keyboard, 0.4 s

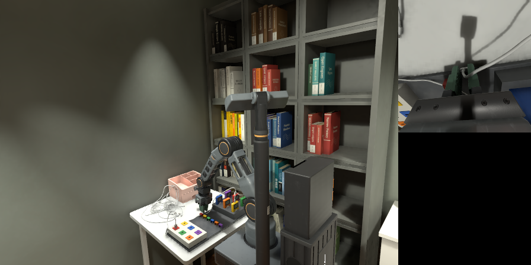R -18 723 1297, -8 99 8, 75 0 66, 16. Base. Camera 762, -1 18 98, 100 6 0

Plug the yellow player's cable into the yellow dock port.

> d4 r1 s5 k4 l3 x2
